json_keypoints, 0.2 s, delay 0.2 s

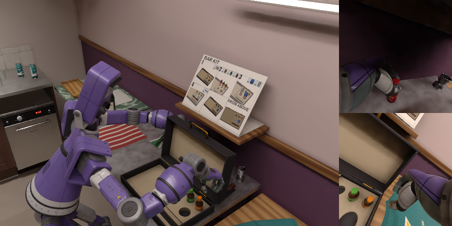R 528 -378 189, 0 0 -100, 98 20 0, 29, tips 15 25 124, 21 69 126, 4 69 125, -12 69 122. L 759 39 85, 17 -71 -68, -97 -23 1, 12, tips 15 -33 124, 22 -59 125, 4 -62 125, -13 -60 121. Base. Camera 31 -1184 1077, 32 82 -48, 93 -36 0
{"right": {"points": [527.9, -377.8, 309.3, 504.0, -382.7, 189.4, 551.6, -372.9, 189.3], "thumb": [14.8, 25.2, 124.4], "index": [20.6, 68.9, 125.7], "middle": [4.0, 68.7, 124.9], "ring": [-12.5, 68.7, 121.9]}, "left": {"points": [738.8, 124.3, 167.1, 743.1, 35.3, 85.0, 774.5, 42.9, 84.9], "thumb": [15.5, -33.3, 124.0], "index": [21.6, -59.1, 125.4], "middle": [3.6, -62.1, 125.0], "ring": [-12.7, -59.6, 121.5]}, "base": [0.0, 0.0, 0.000]}

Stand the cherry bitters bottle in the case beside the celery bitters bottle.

{"right": {"points": [528.0, -378.0, 309.1, 504.3, -382.8, 189.1, 551.5, -373.2, 189.1], "thumb": [14.8, 25.3, 124.4], "index": [20.8, 69.2, 125.0], "middle": [4.1, 67.9, 124.9]}, "left": {"points": [729.3, 141.6, 190.6, 739.3, 53.4, 109.2, 758.9, 57.6, 109.6], "thumb": [15.0, -46.6, 119.9], "index": [20.9, -51.8, 123.0], "middle": [4.4, -56.8, 123.4], "ring": [-12.7, -57.6, 120.5]}, "base": [-0.2, 0.0, 0.000]}
